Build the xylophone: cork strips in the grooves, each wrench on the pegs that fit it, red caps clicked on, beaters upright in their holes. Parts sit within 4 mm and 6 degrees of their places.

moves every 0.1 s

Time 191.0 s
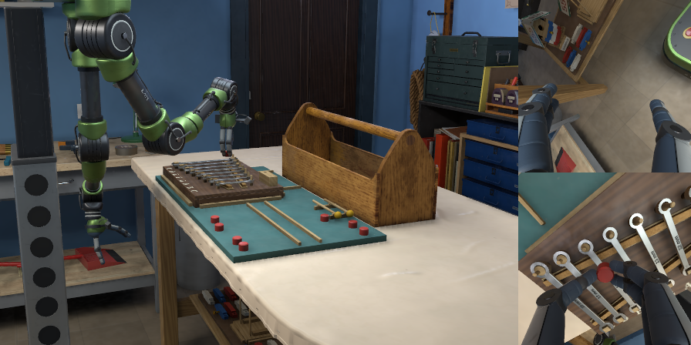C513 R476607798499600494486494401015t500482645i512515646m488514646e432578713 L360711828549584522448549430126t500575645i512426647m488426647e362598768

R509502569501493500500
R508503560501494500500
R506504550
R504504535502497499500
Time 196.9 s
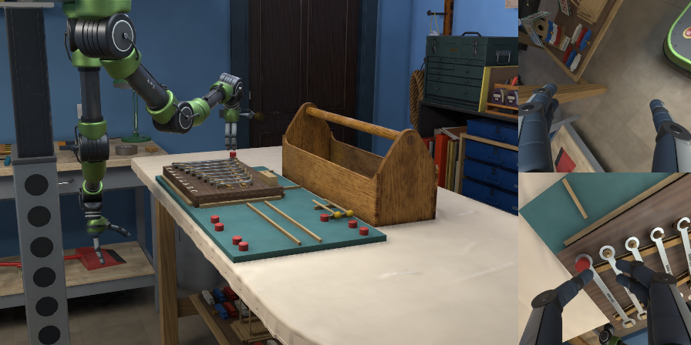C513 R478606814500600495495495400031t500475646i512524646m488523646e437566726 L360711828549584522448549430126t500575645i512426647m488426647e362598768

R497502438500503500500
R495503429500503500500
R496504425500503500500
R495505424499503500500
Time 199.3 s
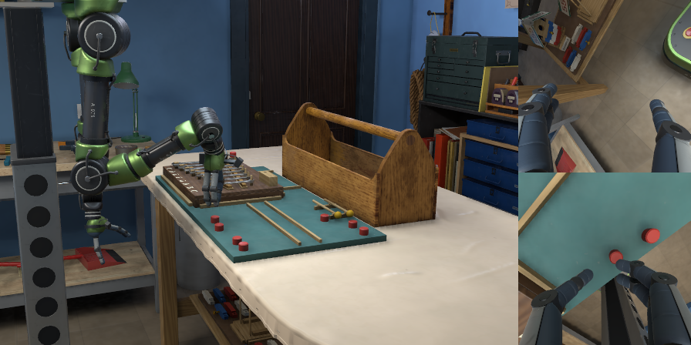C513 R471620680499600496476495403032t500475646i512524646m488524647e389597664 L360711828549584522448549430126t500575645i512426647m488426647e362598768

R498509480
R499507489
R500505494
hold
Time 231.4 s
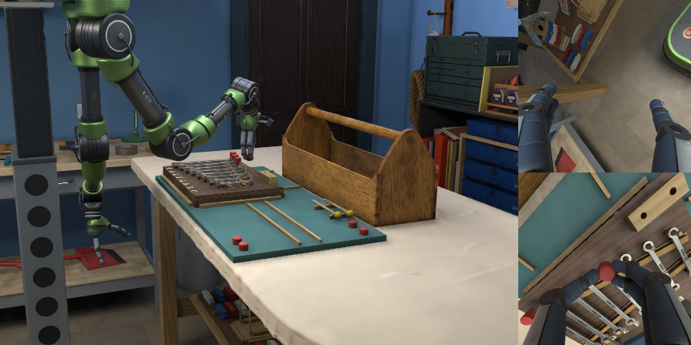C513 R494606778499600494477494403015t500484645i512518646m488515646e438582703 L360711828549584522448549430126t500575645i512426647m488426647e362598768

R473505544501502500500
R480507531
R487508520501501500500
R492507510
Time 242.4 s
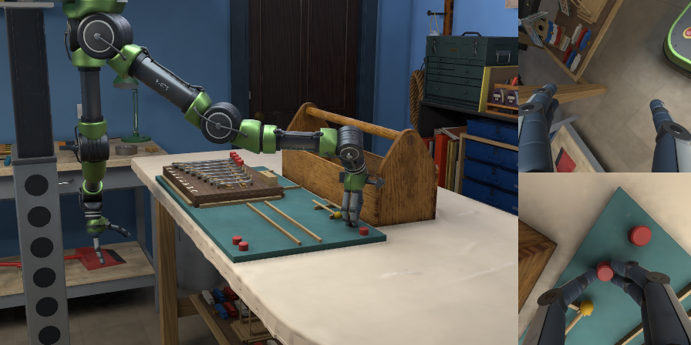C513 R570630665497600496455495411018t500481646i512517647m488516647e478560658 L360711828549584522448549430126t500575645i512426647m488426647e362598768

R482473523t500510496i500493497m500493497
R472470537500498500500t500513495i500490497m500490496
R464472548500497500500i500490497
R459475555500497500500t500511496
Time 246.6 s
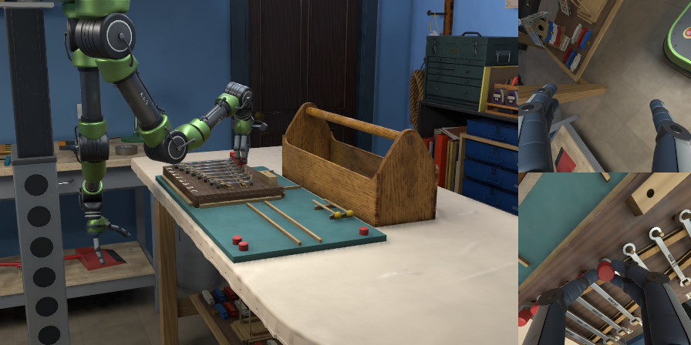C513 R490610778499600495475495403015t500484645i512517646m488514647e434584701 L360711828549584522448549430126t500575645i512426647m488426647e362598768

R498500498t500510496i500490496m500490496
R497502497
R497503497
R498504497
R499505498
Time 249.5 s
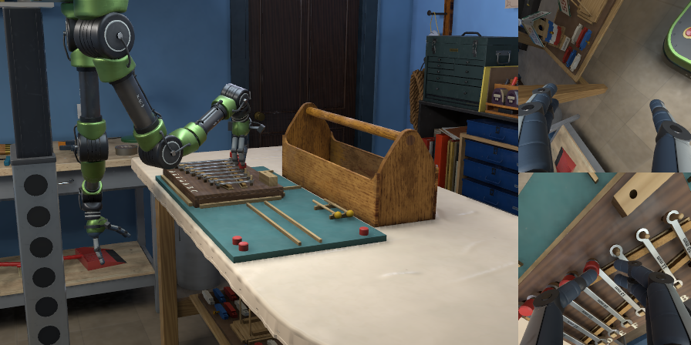C513 R488610772500600497475497403023t500481643i512521647m488520646e431587697 L360711828550584522448549430126t500575645i512426647m488426647e362598768

R499483497
R499484499t500496502
Rt500502500
R498494498t500504499
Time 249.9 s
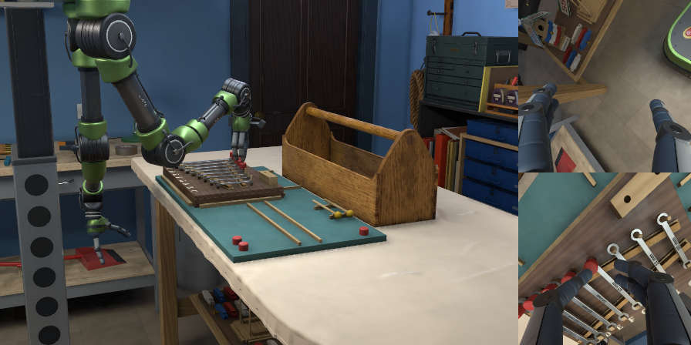C513 R488606771499600495475495403030t500474647i512521647m488520646e432586698 L360711828549584522448549430126t500575645i512426647m488426647e362598768

hold
Rt500502499
hold
R500500494t500497500i500503500m500504501
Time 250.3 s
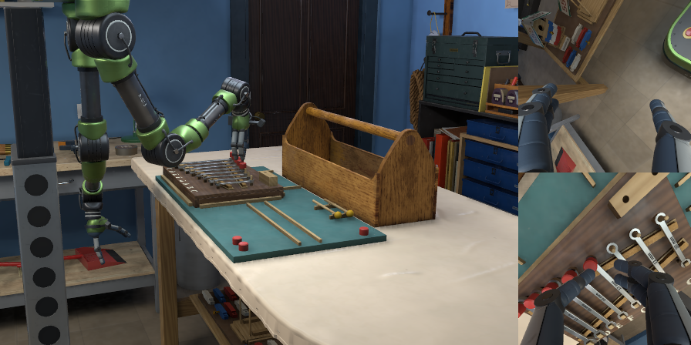C513 R488606771499600495475495403026t500478646i512521647m488520646e433586698 L360711828549584522448549430126t500575645i512426647m488426647e362598768

R500500484500501500500t500497500
R499501469500502500500
R499501453500504500500m500501500
R499502439500505500500
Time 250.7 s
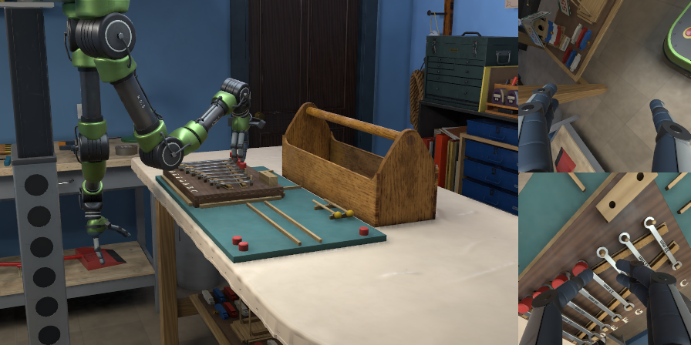C513 R488606764499600495473495404032t500475646i512524647m488524647e431588694 L360711828549584522448549430126t500575645i512426647m488426647e362598768

R500503431500506500500
R500504426500506500500
R500505425500506500500
R500505425500506500500
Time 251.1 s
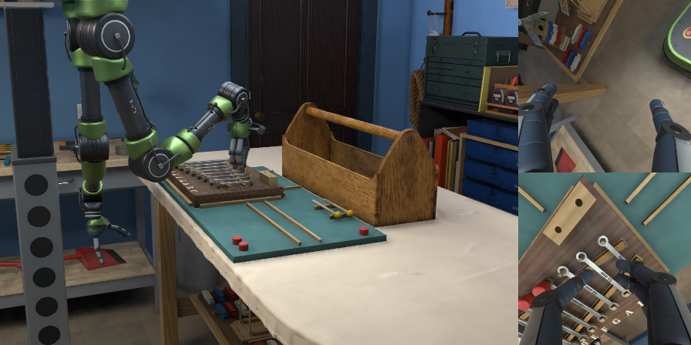C513 R488607742499600496467496406032t500475646i512524647m488524647e424593681 L360711828549584522448549430126t500575645i512426647m488426647e362598768

R499505425499507500500
R499505425499507500500
R499505425499507500500
R500505425499506500500
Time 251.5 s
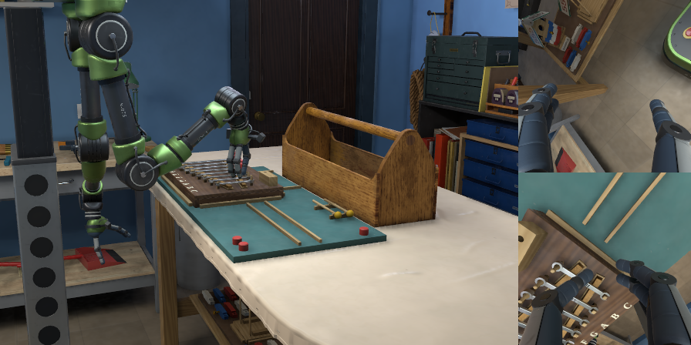C513 R488609719498600496460495409032t500475646i512524647m488524647e416596671 L360711828549584522448549430126t500575645i512426647m488426647e362598768

R500506426499506500500
R500506426499506500500
R499507426500506500500
R499507425499506500500
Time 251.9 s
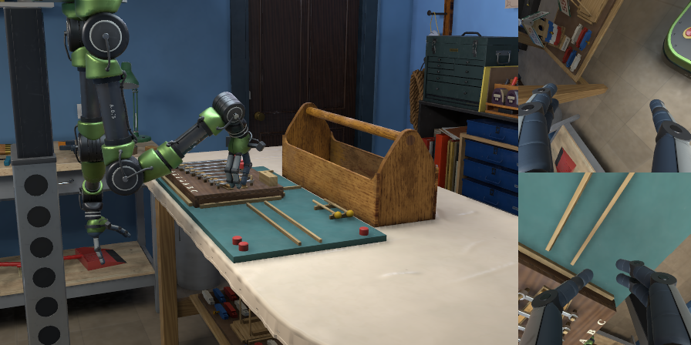C513 R489611695498600496454495411032t500475646i512524647m488524647e409597666 L360711828549584522448549430126t500575645i512426647m488426647e362598768

R499507425499506500500
R499507426499507500500
R499508426499507500500
R499509426499507500500
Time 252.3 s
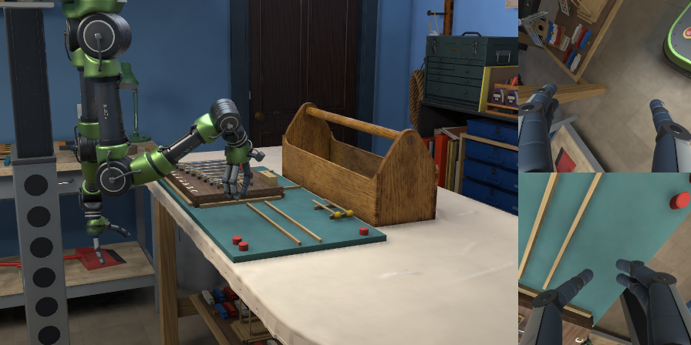C513 R489613672498600496448495415032t500475646i512524647m488524647e405598664 L360711828549584522448549430126t500575645i512426647m488426647e362598768

R499510426499506500500
R500511427499506500500
R500512428499506500500
R500512434499506500500
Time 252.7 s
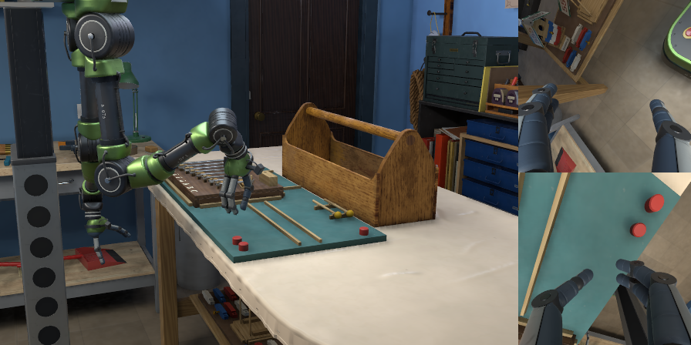C513 R489617649497600496442495419032t500475646i512524647m488524647e407597663 L360711828549584522448549430126t500575645i512426647m488426647e362598768

R499512444
R499511457500503500500
R499510470500502500500
R499508481499502500500
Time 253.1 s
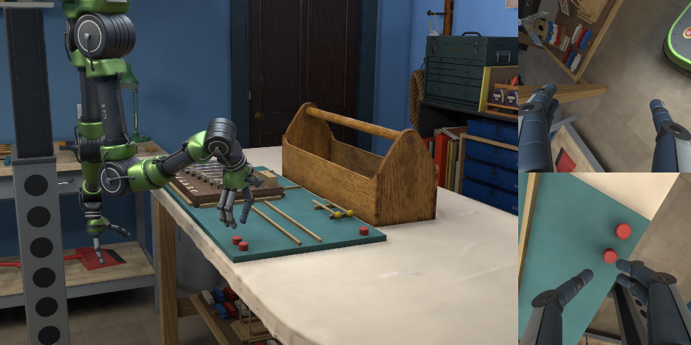C513 R489621634497600497439496421032t500475646i512524647m488524647e410597660 L360711828549584522448549430126t500575645i512426647m488426647e362598768

R500506490
R499504495
hold
R499501499500500500500
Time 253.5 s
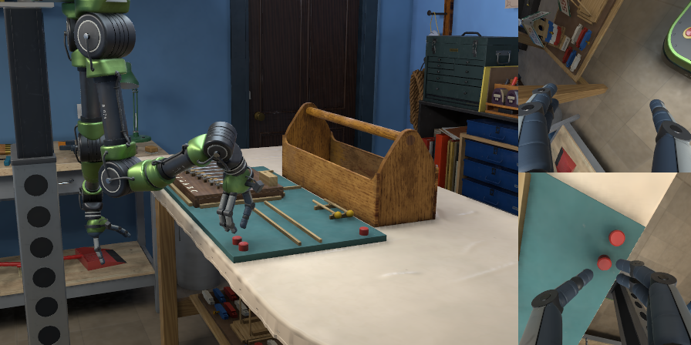C513 R489622631497600496438495422032t500475646i512524647m488524647e410597660 L360711828549584522448549430126t500575645i512426647m488426647e362598768

hold
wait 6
R499500501
hold
hold
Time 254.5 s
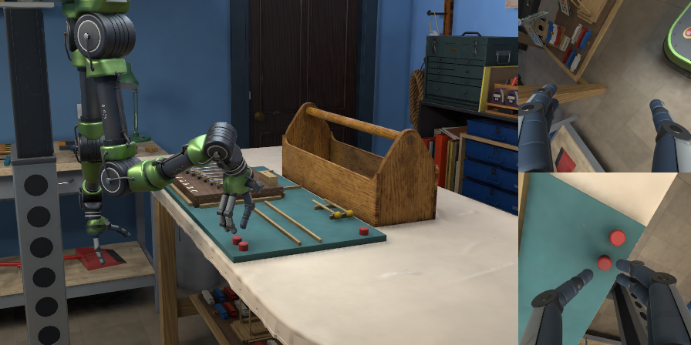C513 R489623631497600496438495422032t500475646i512524647m488524647e410597660 L360711828549584522448549430126t500575645i512426647m488426647e362598768

hold
hold
R500508500
R501516501
R501521501
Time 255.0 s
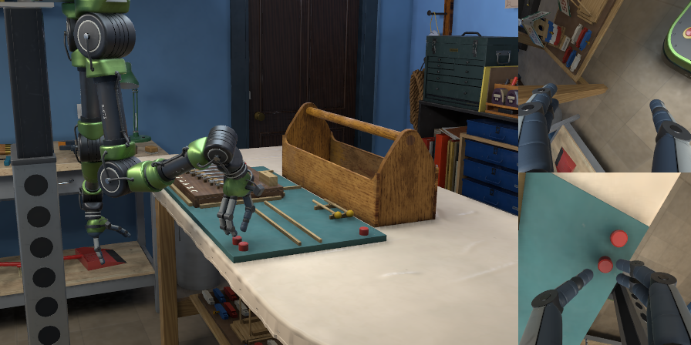C513 R489625631497600496438495422032t500475646i512524647m488524647e410597660 L360711828549584522448549430126t500575645i512426647m488426647e362598768

R501519501t500505500i500495500m500495500
R500514500t500506500i500494500m500494500
R500509500t500506500i500494500m500494500
Rt500506500i500494500m500494500
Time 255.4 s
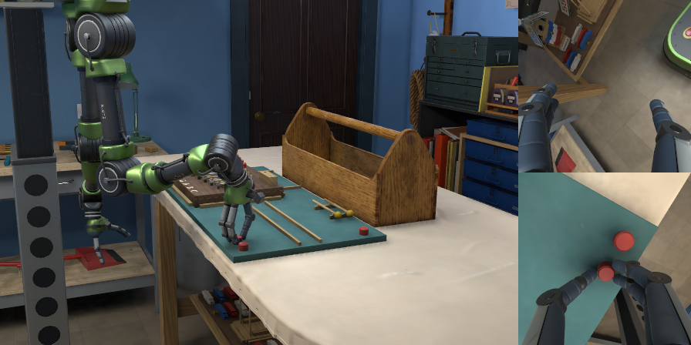C513 R490630631497600496438495422022t500480646i512519647m488519647e408597661 L360711828549584522448549430126t500575645i512426647m488426647e362598768

Rt500506500i500494500m500494500
R499501500t500501499i500499499m500499499
R499500501t500505498i500496498m500496498
R499493505t500510496i500492497m500492497
R499485514t500514494i500489496m500490496
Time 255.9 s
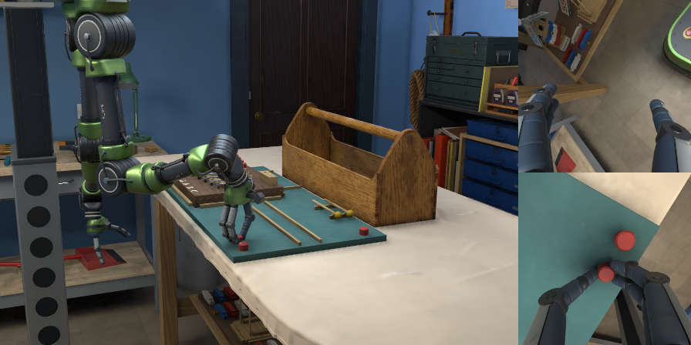C513 R490629632497600496438495422016t500483645i512517647m488516647e408597661 L360711828549584522448549430126t500575645i512426647m488426647e362598768

R500479531500499500500
R500477548500498500500t500512495m500490496
R500478562500497500500
R501479570500497500500
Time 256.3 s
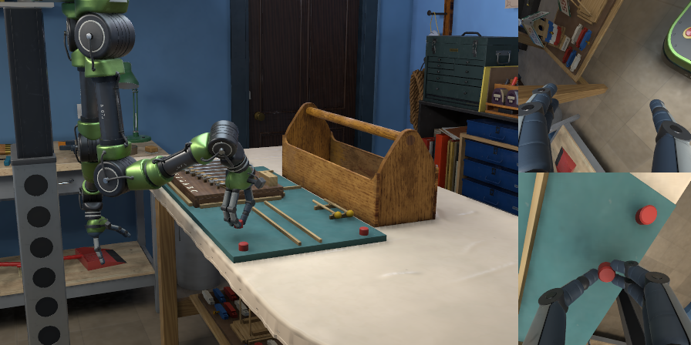C513 R490623647497600495439494421015t500484645i512517647m488516646e406597663 L360711828549584522448549430126t500575645i512426647m488426647e362598768

R501481574501496500500
R500483576501496500500
R500485577501496500500
R500486577501497500500
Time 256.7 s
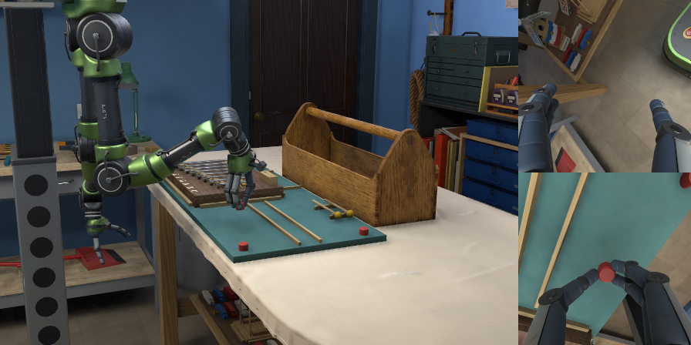C513 R490618671497600495443494418015t500484645i512517647m488516646e404598664 L360711828549584522448549430126t500575645i512426647m488426647e362598768

R501487577501497500500
R501487577501497500500
R501488577501496500500
R501489577501496500500
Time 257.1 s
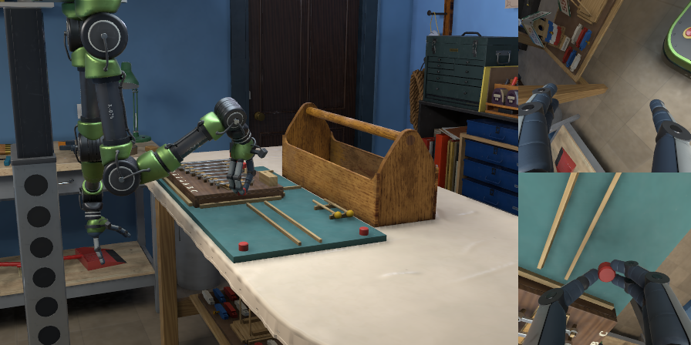C513 R491614695497600495446494416015t500484645i512517647m488516646e408597665 L360711828549584522448549430126t500575645i512426647m488426647e362598768

R501489577
R501490578501497499500
R500490578501497500500
R500491578501496500500
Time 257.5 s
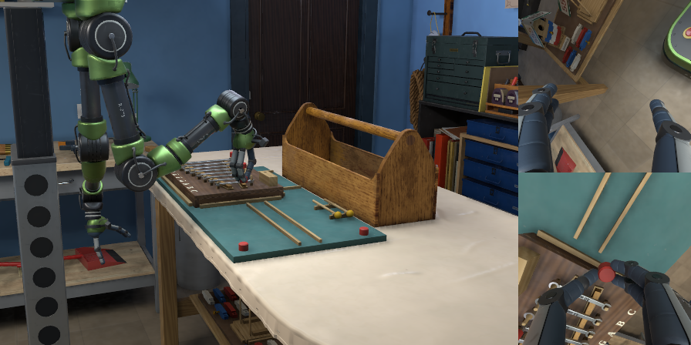C513 R492611720497600495449494414015t500484645i512517647m488516646e417596671 L360711828549584522448549430126t500575645i512426647m488426647e362598768

R500492577501496500500
R500493577501496500500
R500494577501496499500
R500495575
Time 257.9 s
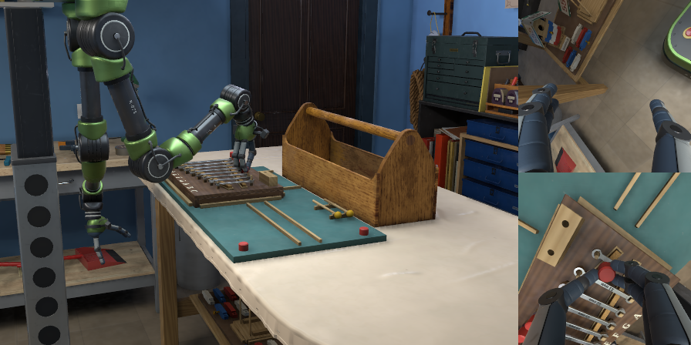C513 R492609745497600494453494412015t500484645i512517647m488516646e425593682 L360711828549584522448549430126t500575645i512426647m488426647e362598768

R500497567501497499500
R500499556
R500501541501498500500
R500503528
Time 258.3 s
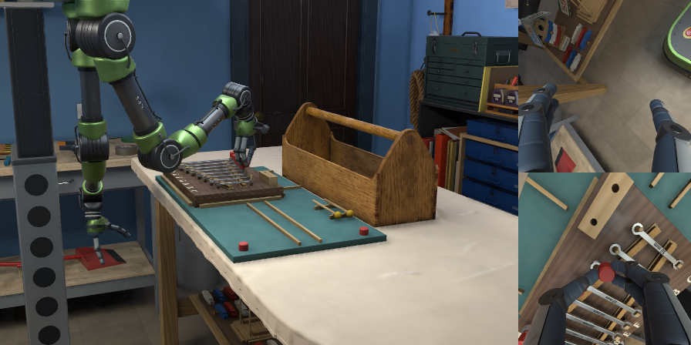C513 R492609761498600494454494411015t500484645i512517647m488516646e431589693 L360711828549584522448549430126t500575645i512426647m488426647e362598768

R500504516
R499504508
hold
hold
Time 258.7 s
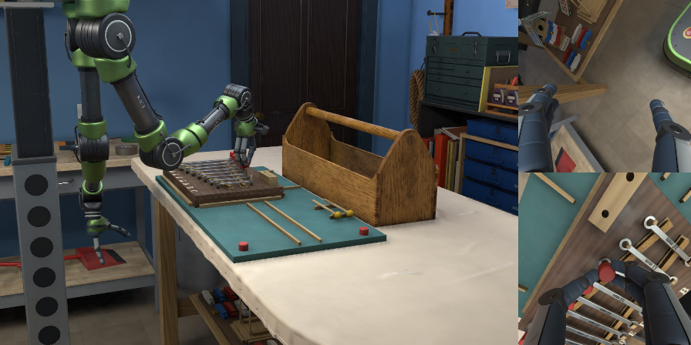C513 R492610766498600495455494411015t500484645i512517647m488516646e431588695 L360711828549584522448549430126t500575645i512426647m488426647e362598768

hold
R500500499
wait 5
R499499498
Rt500511496i500488495m500489496
R499499497
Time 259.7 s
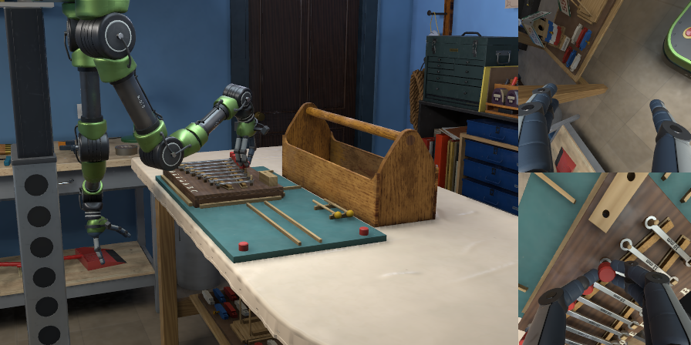C513 R492610766498600495455495411015t500484645i512517646m488516646e431588695 L360711828549584522448549430126t500575645i512426647m488426647e362598768

hold
hold
hold
R499500499i500489497
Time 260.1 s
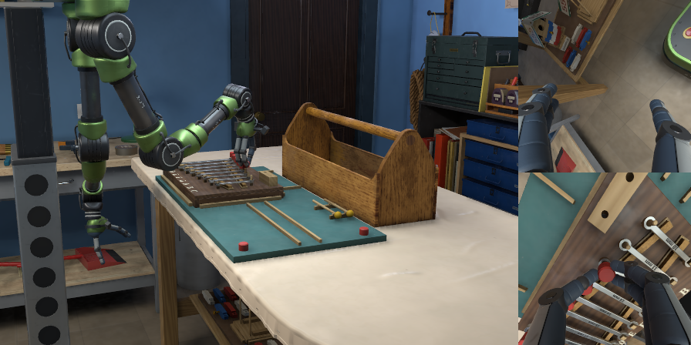C513 R492610766498600495455495411015t500484645i512516646m488516646e431588695 L360711828549584522448549430126t500575645i512426647m488426647e362598768

R498502499
R498503499
R499504499
R499505498
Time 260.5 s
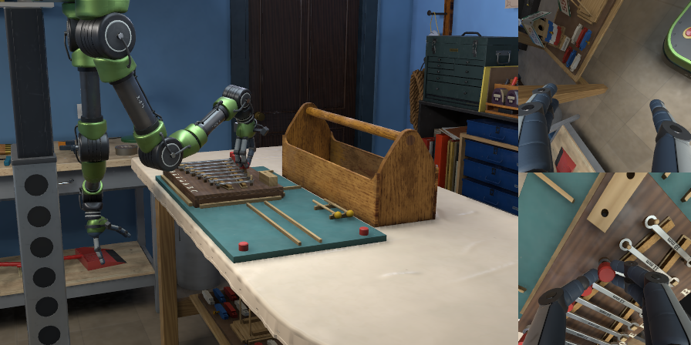C513 R492611766498600495455495411015t500484645i512516647m488516646e431588694 L360711828549584522448549430126t500575645i512426647m488426647e362598768

R500506498t500508497i500492497m500492498
R499506498t500503499i500497499m500497499
R499505499t500499500i500501500m500501500
R499503499t500498500i500502500m500502500
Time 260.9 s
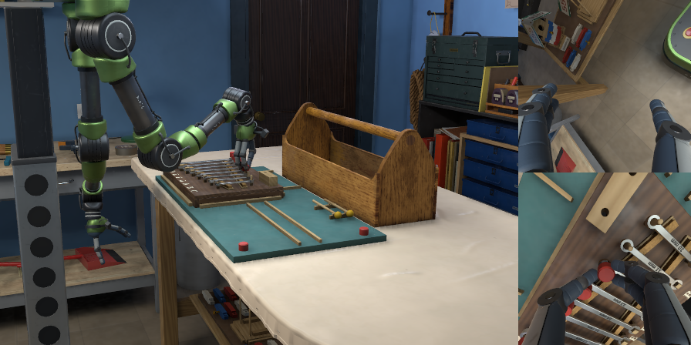C513 R492613766498600495455495411018t500482645i512518647m488517647e431588694 L360711828549584522448549430126t500575645i512426647m488426647e362598768

R499500499t500497500i500503500m500503500
R499491498i500503500m500503500
R499482497
R497478494t500499500
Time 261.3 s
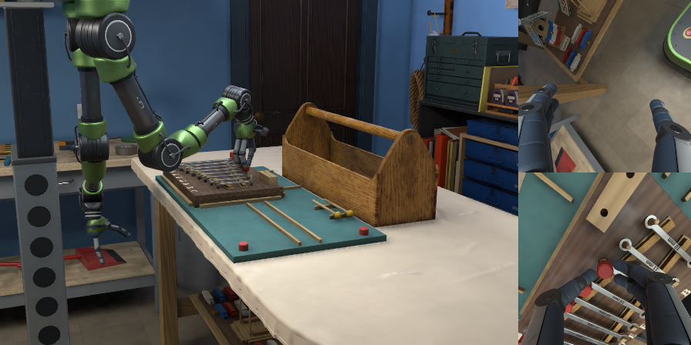C513 R492612765498600495455495411023t500480645i512520647m488520647e431588694 L360711828549584522448549430126t500575645i512426647m488426647e362598768

R495479489t500499500
R493486485t500499500
R492492483t500499500m500501500
R494499486
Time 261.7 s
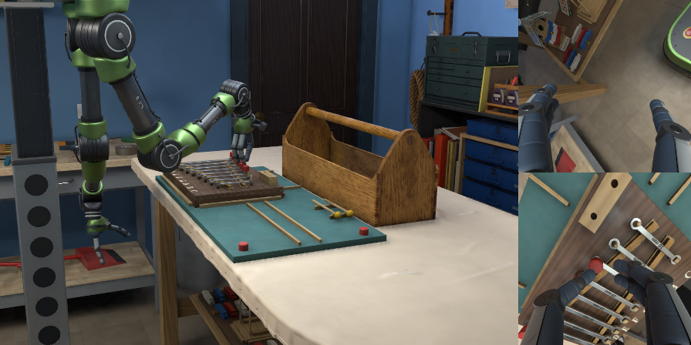C513 R490606762498600495455495411025t500479645i512521647m488520647e430589693 L360711828549584522448549430126t500575645i512426647m488426647e362598768

R496504490
R498507495
R499510498
R499513499
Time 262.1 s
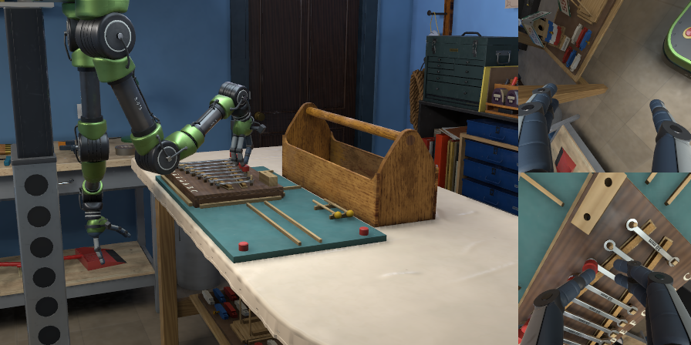C513 R490609760498600495455495411026t500478645i512521647m488521647e429590691 L360711828549584522448549430126t500575645i512426647m488426647e362598768

R499515499
R499516498
R498518497t500498501
R498518497
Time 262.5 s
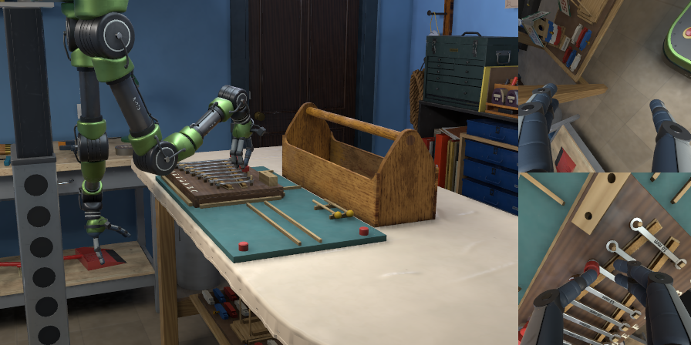C513 R490611761499600497455497411023t500481643i512521647m488521647e428590690 L360711828550584522448549430126t500575645i512426647m488426647e362597768

R498515496t500496503
R498506496t500494504
R498496496
R498489496t500493504
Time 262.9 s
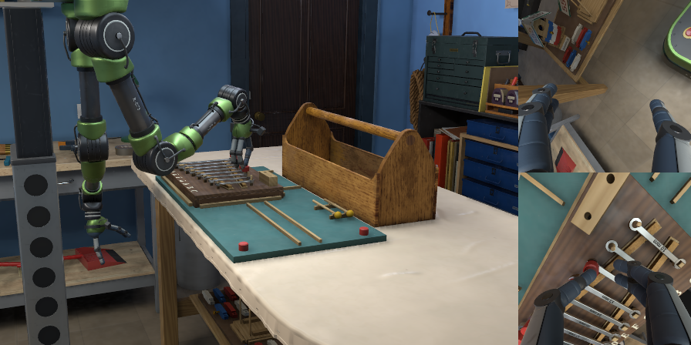C513 R490610760499600497455496411025t500479645i512521647m488521647e428590690 L360711828549584522448549430126t500575645i512426647m488426647e362598768

R499484497t500494503
R499484499
R499488499t500501499
Rt500503498
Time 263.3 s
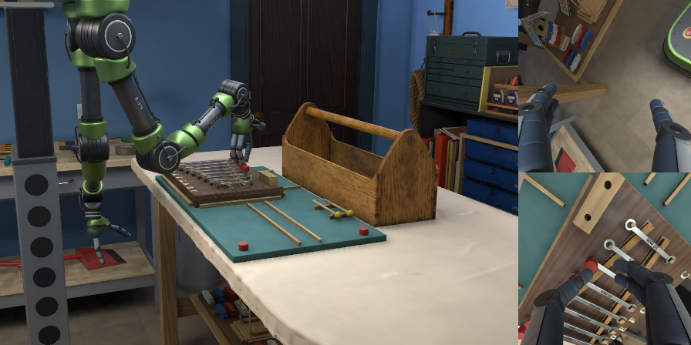C513 R489606760498600495455495411029t500475647i512521647m488521647e429589692 L360711828549584522448549430126t500575645i512426647m488426647e362598768

hold
Rt500502499
hold
hold
R499500489t500497500i500503500m500503500
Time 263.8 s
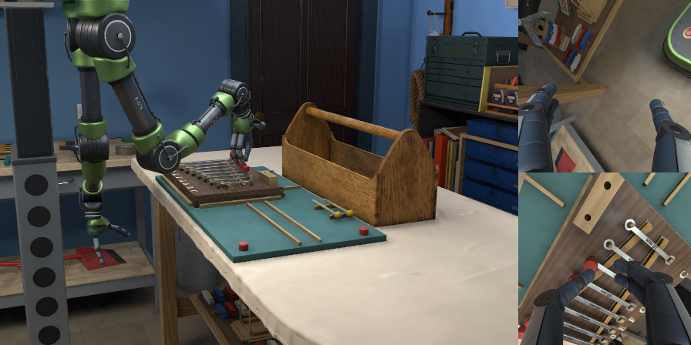C513 R490606760498600495455495411026t500478645i512521647m488521647e430589692 L360711828549584522448549430126t500575645i512426647m488426647e362598768

R500500477
R500501460500501500500
R501502445500502500500
R501503434500503500500
